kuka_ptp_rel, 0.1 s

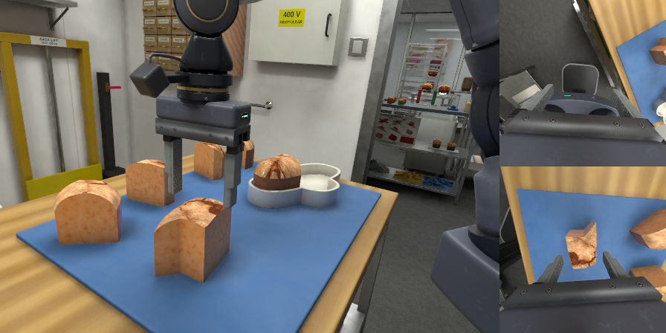R joints 4 24 -19 100 -14 51 -56, 433 -370 119, 0 0 -100, 68 -73 0, 75. L joints -49 21 -4 91 -13 83 48, 349 -9 317, 0 0 -100, 0 -100 0, 110. Torso joints 541. Base. Camera 534 0 281, -40 -86 -31, -92 39 7

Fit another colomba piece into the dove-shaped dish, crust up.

R: PTP_REL {A1 0.56, A2 1.16, A3 0.03, A4 0.63, A5 0.09, A6 -1.84, A7 -0.05}
L: PTP_REL {A1 0.04, A2 0.06, A3 -0.01, A4 -0.08, A5 0.01, A6 0.02, A7 -0.04}
